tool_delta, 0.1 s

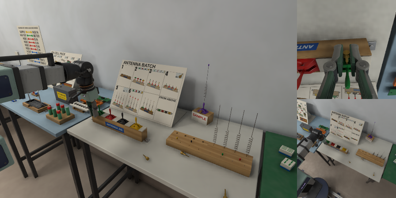R -275 407 749, 5 99 9, -82 -1 57, 10. Base. Camera 476, -1 41 91, 100 2 0

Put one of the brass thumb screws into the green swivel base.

R496499500500500500490 B500500500
